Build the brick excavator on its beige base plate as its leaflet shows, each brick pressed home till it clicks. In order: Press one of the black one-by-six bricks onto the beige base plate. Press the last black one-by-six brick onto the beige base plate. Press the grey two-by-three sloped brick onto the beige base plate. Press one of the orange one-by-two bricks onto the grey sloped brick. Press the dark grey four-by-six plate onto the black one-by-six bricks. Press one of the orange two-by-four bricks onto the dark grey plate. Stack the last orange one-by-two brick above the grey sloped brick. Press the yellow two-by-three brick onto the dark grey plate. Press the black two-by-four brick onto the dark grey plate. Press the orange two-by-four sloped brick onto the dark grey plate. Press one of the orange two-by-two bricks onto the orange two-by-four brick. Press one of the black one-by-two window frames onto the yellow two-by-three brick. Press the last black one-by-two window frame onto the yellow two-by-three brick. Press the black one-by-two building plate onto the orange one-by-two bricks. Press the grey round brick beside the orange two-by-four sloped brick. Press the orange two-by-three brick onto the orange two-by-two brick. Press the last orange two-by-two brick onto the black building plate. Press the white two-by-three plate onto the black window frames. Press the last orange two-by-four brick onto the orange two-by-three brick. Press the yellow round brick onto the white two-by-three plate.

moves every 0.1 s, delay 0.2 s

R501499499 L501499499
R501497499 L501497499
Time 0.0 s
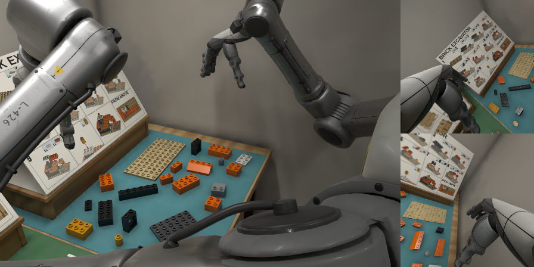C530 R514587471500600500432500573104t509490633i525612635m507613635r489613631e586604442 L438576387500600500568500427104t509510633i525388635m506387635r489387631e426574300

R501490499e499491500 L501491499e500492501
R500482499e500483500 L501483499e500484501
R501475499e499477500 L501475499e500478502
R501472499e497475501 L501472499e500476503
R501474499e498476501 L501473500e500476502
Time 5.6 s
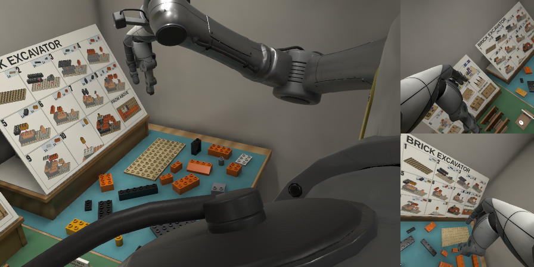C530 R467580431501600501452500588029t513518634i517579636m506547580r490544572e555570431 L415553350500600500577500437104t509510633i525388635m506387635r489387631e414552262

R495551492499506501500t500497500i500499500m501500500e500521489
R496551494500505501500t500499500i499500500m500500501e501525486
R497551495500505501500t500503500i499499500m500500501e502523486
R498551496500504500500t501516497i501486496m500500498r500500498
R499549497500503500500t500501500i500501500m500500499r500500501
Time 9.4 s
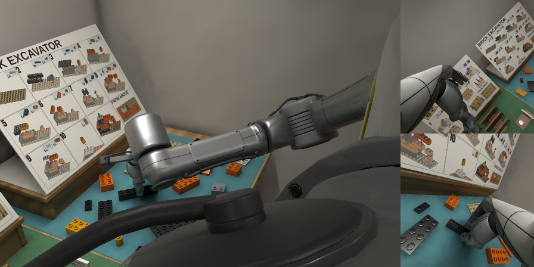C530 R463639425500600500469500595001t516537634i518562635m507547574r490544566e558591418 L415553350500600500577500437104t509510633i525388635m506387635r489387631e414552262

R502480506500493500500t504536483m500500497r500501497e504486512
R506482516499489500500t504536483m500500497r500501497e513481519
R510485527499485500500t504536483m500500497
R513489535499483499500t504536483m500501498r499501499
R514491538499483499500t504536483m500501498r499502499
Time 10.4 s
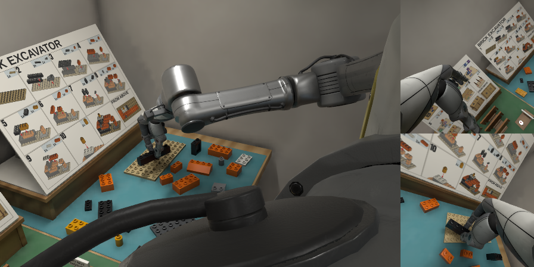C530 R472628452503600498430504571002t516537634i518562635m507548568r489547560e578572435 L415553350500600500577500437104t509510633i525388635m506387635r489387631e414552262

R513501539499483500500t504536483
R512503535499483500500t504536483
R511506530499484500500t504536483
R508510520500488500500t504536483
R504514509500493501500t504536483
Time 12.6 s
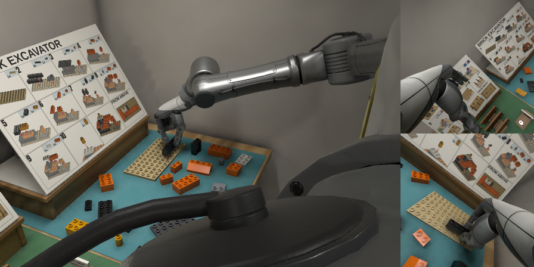C530 R479637474505600497408506539002t516537634i518562635m507548568r489547560e582564438 L416553350500600500577500437104t509510633i525388635m506387635r489387631e414552262

Rt504536483
Rt504536483
R500499499501501501500t504536483
R500499499503502503500t504536483
R501500499503502504500t504536483
R501501499t504536483
R501502499t504536483
R500501499t504536483
R500501499t504536483
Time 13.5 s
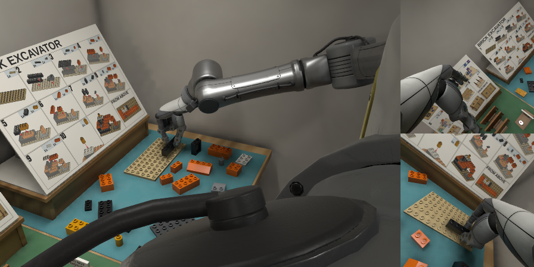C530 R479637475501600500409501542002t516537634i518562635m507548568r489547560e584566438 L416553350500600500577500437104t509510633i525388635m506387635r489387631e414552262

R499500499t504536483
Rt504536483
R502499500t504536483
R503499499t504536483
R502499497t504536483
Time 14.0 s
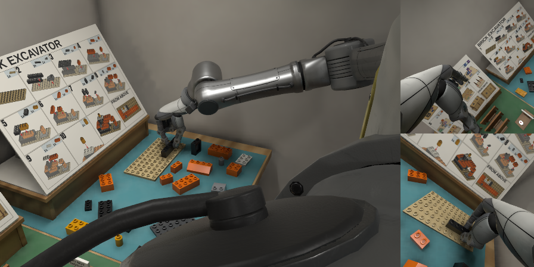C530 R479638475501600500409501542002t516537634i518562635m507548568r489547560e584566437 L416553350500600500577500437104t509510633i525388635m506387635r489387631e414552262

Rt504536483i507464480
R499500499t504536483
R498502500t504536483
R500505500t504536483
R501508499t504536483e495502499
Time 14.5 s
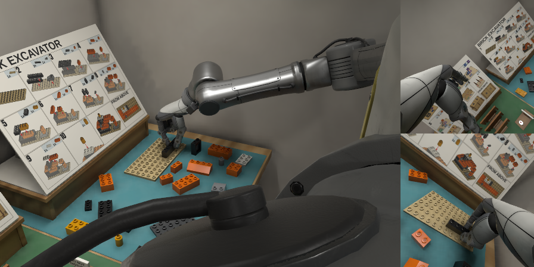C530 R479638475501600500409501542002t516537634i517562635m507548567r489547560e584567437 L416553350500600500577500437104t509510633i525388635m506387635r489387631e414552262

R501512499t504536483
R500513499t504536483
Rt504536483
Rt504537483
Rt504537483
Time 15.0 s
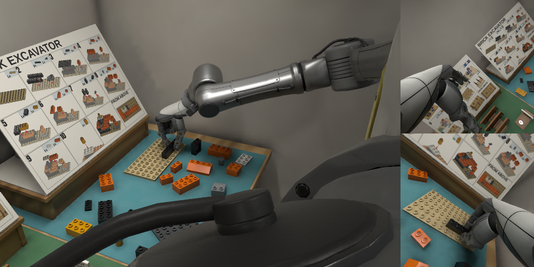C530 R479640475500600500409500542002t516536634i517561635m507548567r489547560e583567437 L416553349500600500577500437104t509510633i525388635m506387635r489387631e414552262

Rt504537483i507466481
R501509499t502521492i504480491
R501505499t500502499i500498499
R501502499t500499500i499500500
R500499497i497501500
R501495498t500501500i499501500
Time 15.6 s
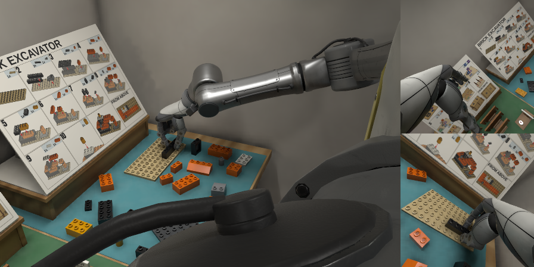C530 R479639475501600500409501542005t516534634i519561635m507548567r489547560e583567437 L415554350500600500577500437104t509510633i525388635m506387635r489387631e414552262

R501489498t500501500i499502500
R501482495t499497499i498504499
R502478488t499493499i498510499m500499505r500498505
R501479476t499491500i499512500r501497507
R501484462t498491501i499512501m499499509r501497507
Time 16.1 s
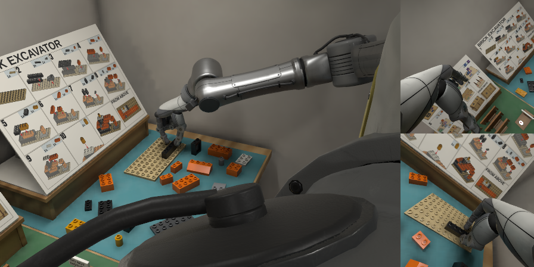C530 R479633473501600500409501542011t515530634i517567635m507548568r489546561e586564438 L416553350500600500577500437104t509510633i525388635m506387635r489387631e414552262

R501488452500499500500t498491501i500511501m499500505r500499506
R502492447t498490500i500511500m500500503
R501494447t498489499i500511500m500500502r500500503
R501496447t498489499i500511500m500500504e500510496
R501497446t498489500i500511500
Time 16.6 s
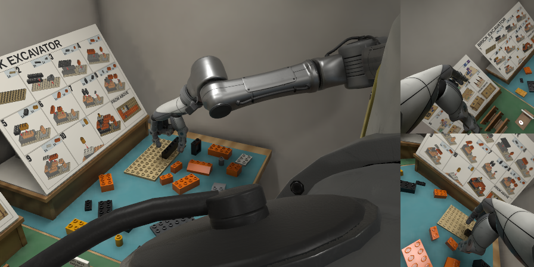C530 R479627449500600501409500541035t513515634i516586635m507547577r489544570e591567437 L416553350500600500577500437104t509510633i525388635m506387635r489387631e414552262

R502498446t498489500i500511500
R501498447499499500500t498489500i500510500
R501499447t498489500i500510500
R501500447t498490499i500510499
R502501447i500507499
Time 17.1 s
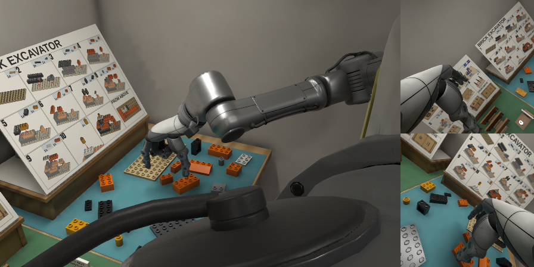C530 R480626420500600500409500540062t510497634i516604636m507547580r489544571e589575433 L416553350500600500577500437104t509510633i525388635m506387635r489387631e414552262

R502501447500499500500e482520488
R501502447e480520487
R501503447t500499500
R502504447
R502505451500499499500
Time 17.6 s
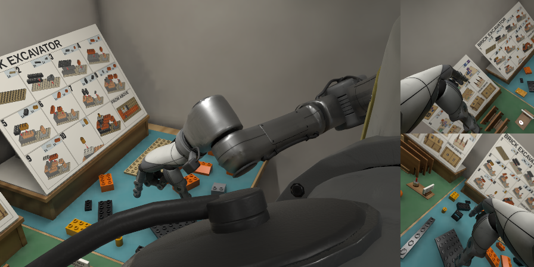C530 R480627392499600500408499540072t509491633i516611635m507547580r489544571e580588425 L415553350500600500577500437104t509510633i525388635m506387635r489387631e414552262

R501507459
R501509470
R501511482
R501510492
R501506497
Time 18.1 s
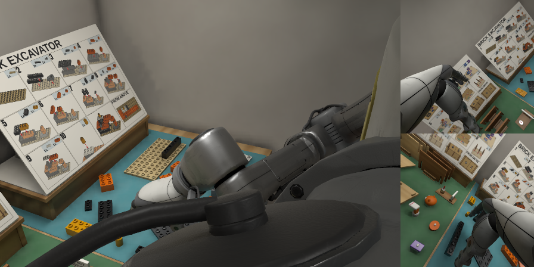C530 R480632373500600501408500539072t509491633i516611635m507547580r489544571e573598416 L415553349500600500577500437104t509510633i525388635m506387635r489387631e414552262

R501503499
hold
hold
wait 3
R501500501e501496504
hold
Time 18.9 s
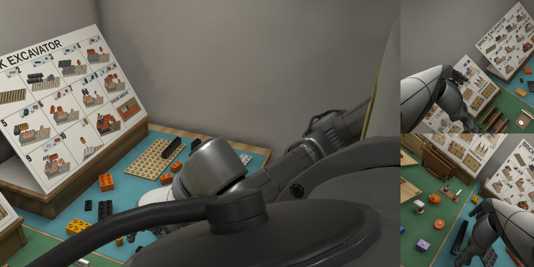C530 R480634372500600500408500539072t509491633i516611635m507547580r489544571e573599415 L415553350500600500577500437104t509510633i525388635m506387635r489387631e414552262

hold
hold
hold
R500505500
R500511500500499501500
R500513499
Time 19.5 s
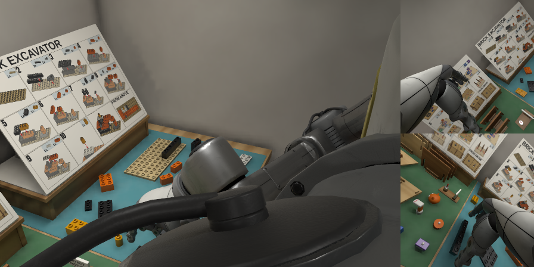C530 R480634373500600500408500539072t509491633i516611635m507547580r489544571e573598415 L415553350500600500577500437104t509510633i525388635m506387635r489387631e414552262

R501511500
R501508500
R501504500
hold
R501500500
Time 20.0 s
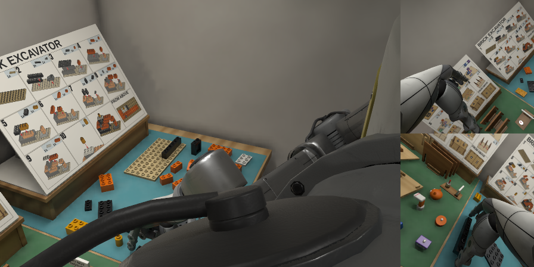C530 R480640373500600500408500538072t509491633i516611635m507547580r489544571e575600414 L415553350500600500577500437104t509510633i525388635m506387635r489387631e414552262

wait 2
Rt500504501i500495501
Rt501507501i500492501
hold
Rt501504500i500496500
Rt500512502i501487502m500500499r500500499
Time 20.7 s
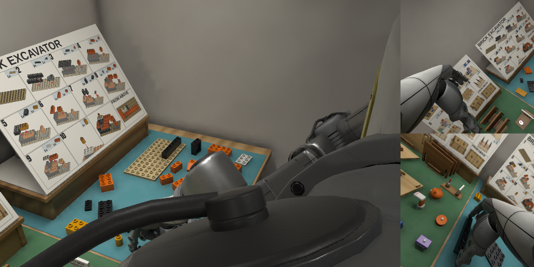C530 R480640373500600500408500538064t510495634i516605635m507547580r489544571e576600414 L415553350500600500577500437104t509510633i525388635m506387635r489387631e414552262

Rt500528502i501471502m500500496r500500497
Rt501542500i502459499
Rt501542499m500500497r500500497
Rt501542498i502460497m500500497r500500497
Rt501542498m500500497r500500497
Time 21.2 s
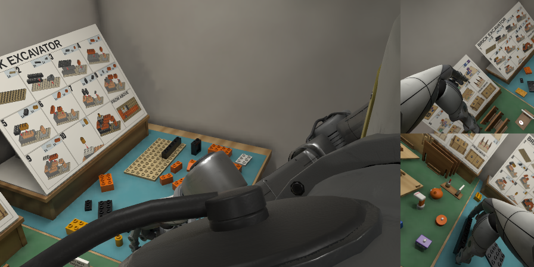C530 R480640373500600500408500538061t510497634i516602636m507547576r489544568e576600414 L415553350500600500577500437104t509510633i525388635m506387635r489387631e414552262

Rt501542498m500500497r500500497
R500498499t501542498m500500497r500501497
R500493499t501542498m500500497r500501497
R501486500500501500500t501542498m500500497r500501497
R501483502500504500500t501542498m500500497r500501498
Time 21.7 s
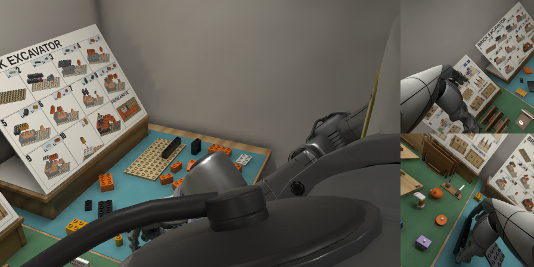C530 R479640373500600500408500538061t510497634i516602636m507547572r489544564e575600414 L415553350500600500577500437104t509510633i525388635m506387635r489387631e414552262

R500483506500507500500t501541498m500501498r500501498e492497503
R499486516500511500500t501541498m500501498r500501499
R498488527500516500500t501542498r500501499
R497491535500518499500t501542499
R496493539500518499500t501542499
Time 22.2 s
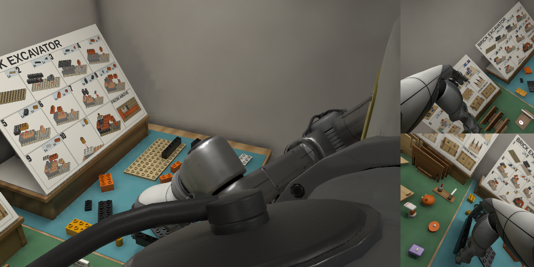C530 R479632378499600500414499550062t510497634i516602636m507548568r489546560e573599415 L415553350500600500577500437104t509510633i525388635m506387635r489387631e414552262

R495494543501518500500t501542498e498494506
R495495545501518500500t501542498e498493507
R495496547501518500500t501542498e498493506
R495496547501518501500t501542499e496494505
R495496548501518501500t501542499
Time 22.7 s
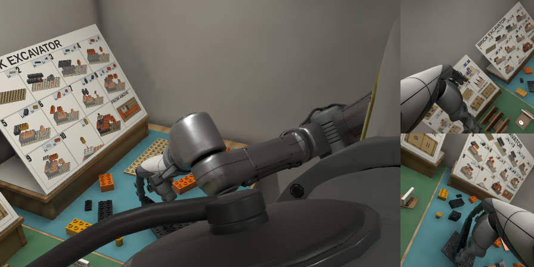C530 R476629400500600499435501576062t510497634i516602636m507548568r489546560e573596418 L415553350500600500577500437104t509510633i525388635m506387635r489387631e414552262

R495497549501518500500t501542499
R495498549501517500500t501542498
R494498549501518500500t501542498
R494498549501518500500t501542498e486491504
R495499549501518500500t501542499e484490504
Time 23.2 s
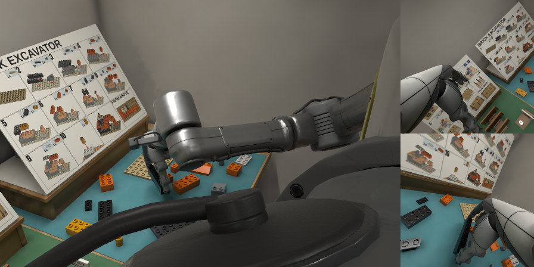C530 R474628427500600500463500593062t510497634i516602636m507548568r489546560e569593420 L415553350500600500577500437104t509510633i525388635m506387635r489387631e414552262

R495499549501518501500t501542499e482490503
R495500547501518501500t501542499e479491502
R494500546502518500500t501542498e476489501
R494501545502518500500t501543498
R495501543501517500500t501543498
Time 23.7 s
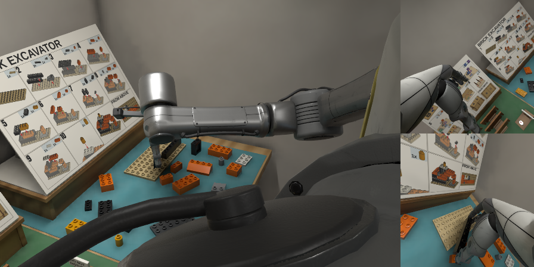C530 R471628453500600499497501600062t510497634i516602636m507548568r489546560e559587422 L415553350500600500577500437104t509510633i525388635m506387635r489387631e414552262

R496502540501517500500t501542499
R496503535501518501500t501542499
R497505530502517501500t501542498
R498509518502513500500t501543498
R499513508502508500500t501542498
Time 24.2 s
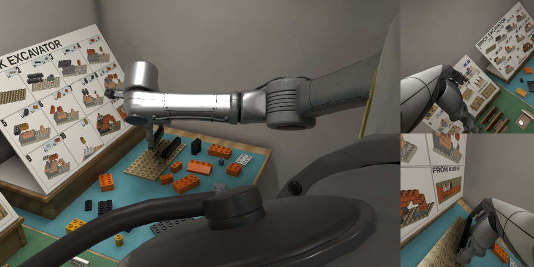C530 R468630475500600499529501596062t510497634i516602636m507548568r489546560e544581420 L415553350500600500577500437104t509510633i525388635m506387635r489387631e414552262

R501513502501504500500t501542499
R501511499t501542499
R501506499t501542498
R501502499t501542498
Rt501542498
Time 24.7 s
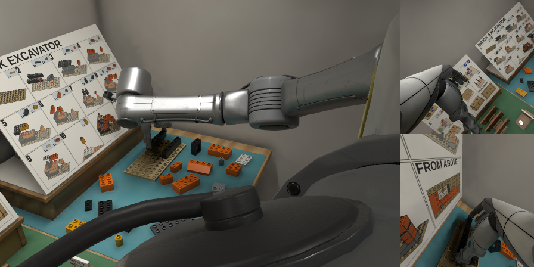C530 R468636479500600500540500592062t510497634i516602636m507548568r489546560e539581417 L415553350500600500577500437104t509510633i525388635m506387635r489387631e414552262

Rt501542499
Rt501542499
Rt501542498
Rt501542498
Rt501542498
Rt501542499
Rt501542499
Rt501542498
Rt501543498
R502501499t501543498
R502502498500501499500t501542499
R502502498t501542498
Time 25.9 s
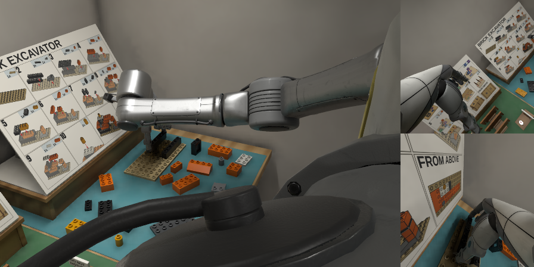C530 R468637479500600501539499592062t510497634i516602636m507548568r489546560e539581417 L415553350500600500577500437104t509510633i525388635m506387635r489387631e414552262

R501500499t501542498
R501500501t501542498
Rt501542498
R502499498t501542499
R502499496t501542499
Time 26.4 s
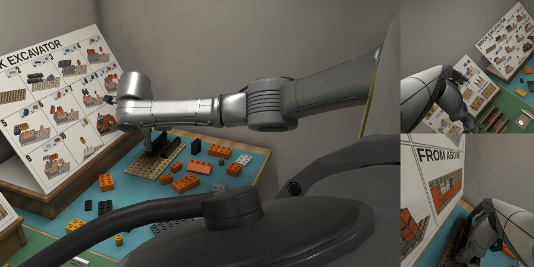C530 R468638479501600501540499592062t510497634i516602636m507548568r489546560e538581416 L415553350500600500577500437104t509510633i525388635m506387635r489387631e414552262

R500500497t501542499
R499500499t501542498
R500501500t501542498
R501502501t501542498
R502505500t501542499
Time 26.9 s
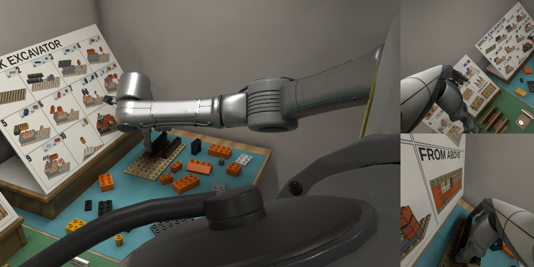C530 R468638479501600501540499592062t510497634i516602636m507548568r489546560e538581416 L415553350500600500577500437104t509510633i525388635m506387635r489387631e414552262

R502508499t501542499
R502512499t501543499
R502514499t501542499
Rt502542499i503460498
Rt502542499
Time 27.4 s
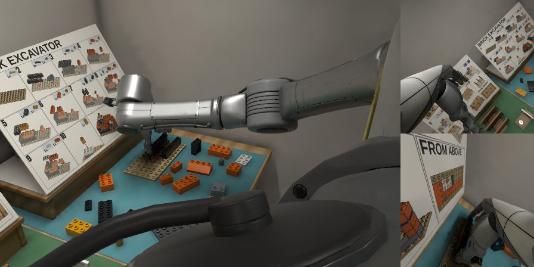C530 R468639479501600501540499592062t510497634i515602636m507548568r489546560e537581415 L416553349500600500577500437104t509510633i525388635m506387635r489387631e414552262

Rt502542499
Rt502542499
R502509500t501523501i502477501
R502505500t500502500i500498500
R502502500t500499500i500501500
R502499499
R502494499t500500501i500500501
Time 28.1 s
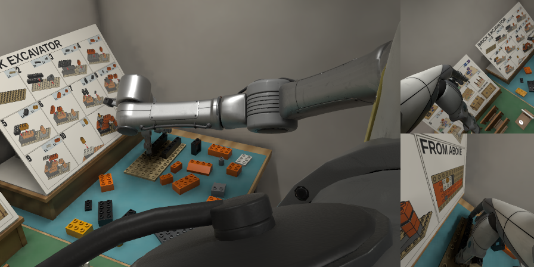C530 R468640479501600501540499592064t510496634i515604635m507548568r489546560e537582415 L415554349500600500577500437104t509510633i525388635m506387635r489387631e414552262

R502489499t500500501
R502485499t500497500i500503500e500493505
R501484499t500497499i501506499m500499505r500498505
R501487500m500499506
R501492500m500500506r500499507
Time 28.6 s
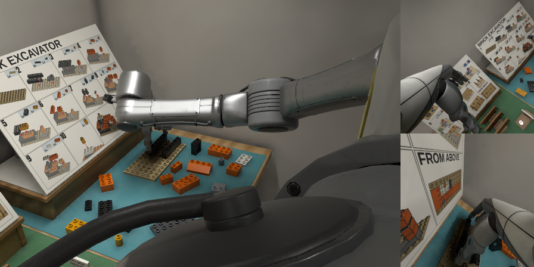C530 R468636479501600501540499592069t509492634i515607636m507548568r489546560e539580418 L415553349500600500577500437104t509510633i525388635m506387635r489387631e414552262

Rm500500507r500499506
Rm500500506r500499505
Rr500499503
Rm500500502r500500502
Rt500504501i500499501
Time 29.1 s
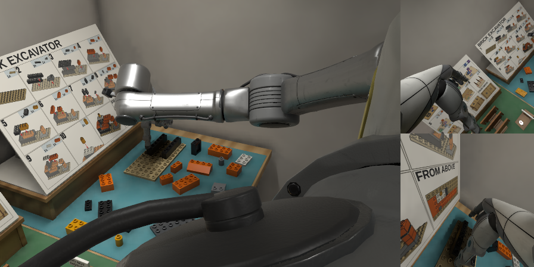C530 R468633479501600501540499592072t509491633i516611635m507547579r489544570e539580418 L415553350500600500577500437104t509510633i525388635m506387635r489387631e414552262

R502496499500497500500t501507501i500495501
R502494498500495500500t502510501i500492501
R505494495500491499500t502510500i500491500
R508496492499488499500t502509500i500490500
R511497488499485499500t502509500i500490500
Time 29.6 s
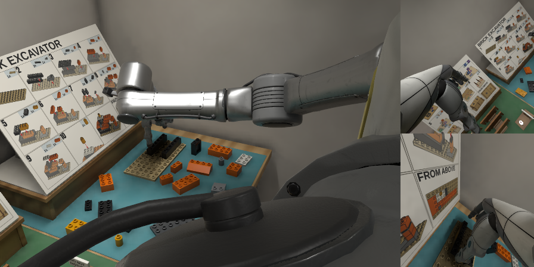C530 R469631478502600501533499594057t510501634i516602636m507547580r489544571e543580420 L415553350500600500577500437104t509510633i525388635m506387635r489387631e414552262

R513498485499483499500t502510500i500490500
R516498482500481498500t502510500i500489500
R517498481500481498500t500503500i500497500e534504509
R518498479499482498500t501515498i501485498m500500498r500500498
R518498479499482498500t500499500i500498500m500500501r500499500
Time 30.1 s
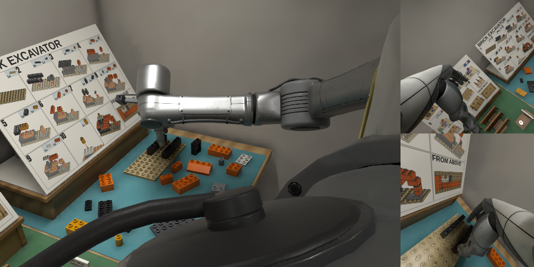C530 R476630470504600502502498600036t513515634i516587636m507547580r489544571e561585424 L415553350500600500577500437104t509510633i525388635m506387635r489387631e414552262

R519499478499481498500t500501500m500500501r500500501
R519499478499481498500r500500501
R519499477500482499500
R519499477500482499500e532495506
R520499477500481498500
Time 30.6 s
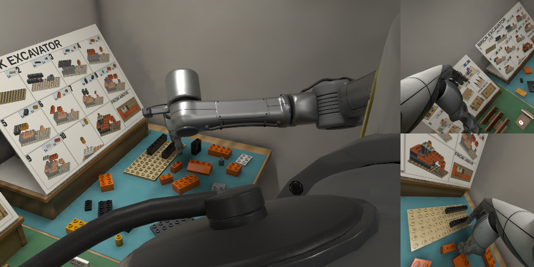C530 R485630458507600504468498595032t513517634i516585636m507547580r489543571e580586427 L415553350500600500577500437104t509510633i525388635m506387635r489387631e414552262

R520500478500481498500
R520500478500482498500
R520500477500482498500
R519500477500481499500
R519500478500481499500
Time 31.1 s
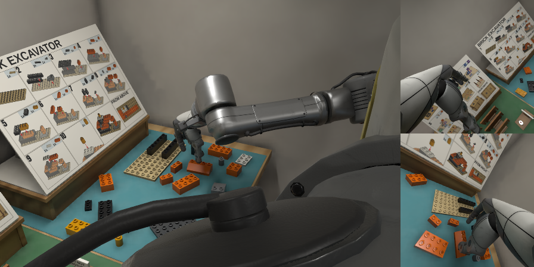C530 R496630446508599508438499578032t513517634i516585636m507547580r489543571e597582429 L416553350500600500577500437104t509510633i525388635m506387635r489387631e414552262

R519500478500482499500
R519501478501482499500e524484503
R518501479501482499500e522483503
R517501480501481499500
R516502482501481499500
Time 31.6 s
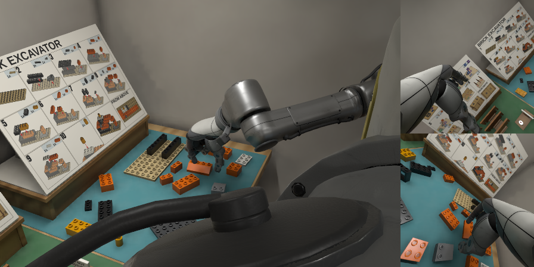C530 R505630435507599513415499552032t513517634i516585636m507547580r489543571e611575429 L416553350500600500577500437104t509510633i525388635m506387635r489387631e414552262

R515502483501482499500
R512502487500484499500
R508502491500487500500
R504504495500491500500
R502505497500494500500
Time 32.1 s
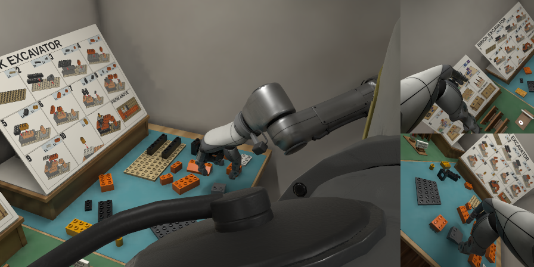C530 R512632427504599517403500524032t513517634i516585636m507547580r489543571e620567429 L416553350500600500577500437104t509510633i525388635m506387635r489387631e414552262

R501505499
R501504500
hold
hold
R500499499
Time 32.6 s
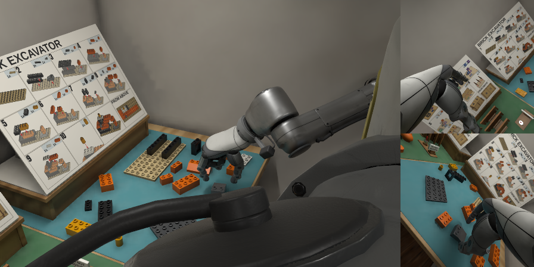C530 R512634427503599517402500518032t513517634i516585636m507547580r489543571e621567429 L416553350500600500577500437104t509510633i525388635m506387635r489387631e414552262

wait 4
R500499498
hold
hold
R500499499
hold
R500501499t501504500i500496500
R499507500t501506500i500494500
R499511500
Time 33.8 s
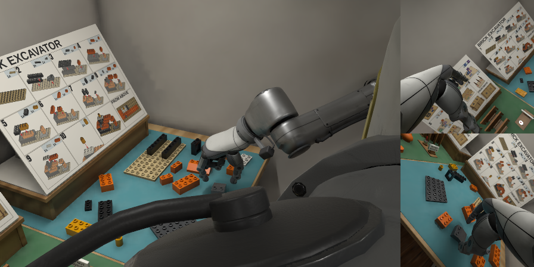C530 R512635427503599517402500518031t513518634i516584636m507547580r489543571e621568429 L416553350500600500577500437104t509510633i525388635m506387635r489387631e414552262

R499512499t501504500i500494500
R500509499t501503500i500494500
R501506499t501503500i500494499
R501504499t501503500i500494499
Rt501503500i500495500
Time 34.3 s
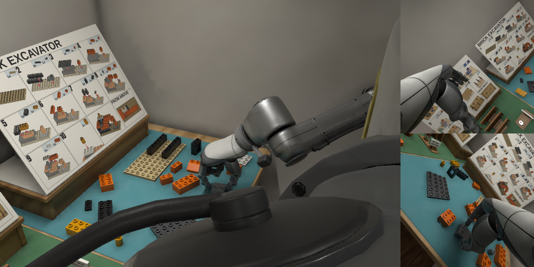C530 R511640427503599517402500518020t514525634i517575636m507547580r489543571e620571428 L416553350500600500577500437104t509510633i525388635m506387635r489387631e414552262

Rt501504500
R500499499i500497499
Rt501518495i502483494m500500497r500500498
Rt503531489i505470488r500500497
Rt504536486i506466485m500500496r500500497
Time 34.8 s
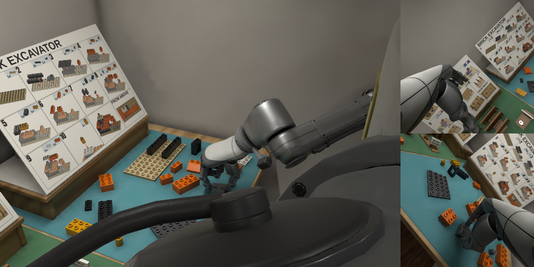C530 R511641427503599517402500518015t515527634i517571635m507547580r489543571e620572427 L416553350500600500577500437104t509510633i525388635m506387635r489387631e414552262

Rt504536486i504465484m500500497r500500497
Rt504535486m500500497r500500497
R500496499t504535486m500500497r500500497
R500490499t504535485m500500497r500500497
R496484502500501500500t504535486m500500497r500501497
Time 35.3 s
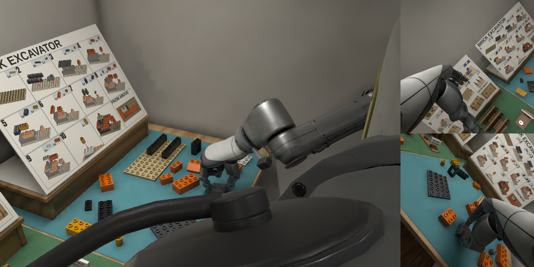C530 R511640427503599517402500518013t515529634i518570635m507547574r489544566e620572427 L416553350500600500577500437104t509510633i525388635m506387635r489387631e414552262

R486480506500503500500t504535486m500500497r500501497
R474480511500504499500t504535486m500500497r500501497
R462483517500505499500t504535486m500500497r500501498
R454487520500505500500t504535486m500501498e454505510
R452491521500505500500t504535486m500501498r500502499e451506508
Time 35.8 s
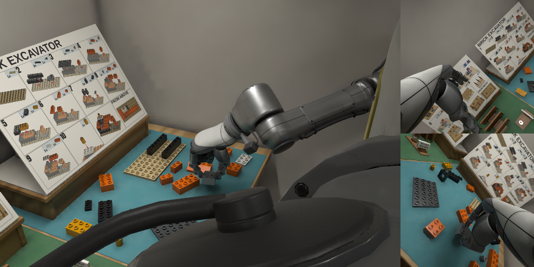C530 R501632432505599516403501524013t515529634i518570635m507547569r489545561e610570432 L416553350500600500577500437104t509510633i525388635m506387635r489387631e414552262

R451494521501505500500t504535486e450507505
R451497521501506501500t504535486e449508501
R451499522500506501500t504535486
R452502522500505500500t504535486
R457507520501505500500t504535486
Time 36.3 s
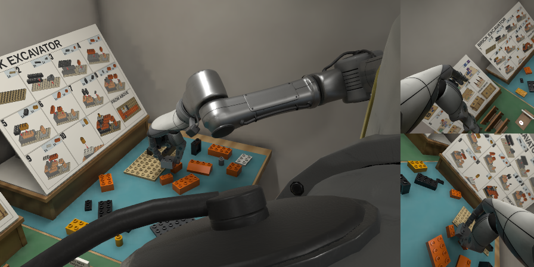C530 R472630446507599514406501535014t515529634i518570635m507548567r489547560e584573434 L415553350500600500577500437104t509510633i525388635m506387635r489387631e414551262

R466511515501505501500t504535486
R478513510501504501500t504535486
R491513504t504535486
R499510500t505535486
Rt505535486
